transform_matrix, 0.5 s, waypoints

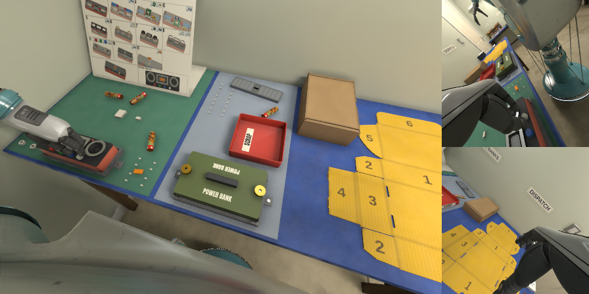R 314 -453 312, 0 0 -100, 100 0 0, 96, tips 15 -12 123, 21 106 124, 4 106 125. L 272 448 78, -2 3 -100, -22 98 4, 7, tips 16 -31 125, 15 -63 126, 6 -43 69. Base. Head 18 57. Camera 157 22 471, 52 17 -84, 31 -95 0
right matrix: 0.001 1.000 -0.002 0.314 1.000 -0.001 0.002 -0.453 0.002 -0.002 -1.000 0.312; gripper: 0.096; thumb: 0.015 -0.012 0.123; index: 0.021 0.106 0.124; middle: 0.004 0.106 0.125
left matrix: -0.976 -0.217 -0.018 0.272 -0.218 0.975 0.034 0.448 0.010 0.037 -0.999 0.078; gripper: 0.007; thumb: 0.016 -0.031 0.125; index: 0.015 -0.063 0.126; middle: 0.006 -0.043 0.069
base: 0.000 0.000 0.000
head: 0.315 0.995

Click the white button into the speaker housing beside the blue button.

right matrix: 0.000 1.000 -0.001 0.314 1.000 0.000 -0.001 -0.453 -0.001 -0.001 -1.000 0.313
left matrix: -0.976 -0.217 -0.018 0.271 -0.218 0.975 0.034 0.448 0.011 0.037 -0.999 0.076; gripper: 0.000; thumb: 0.015 -0.038 0.125; index: 0.016 -0.057 0.126; middle: 0.006 -0.043 0.074
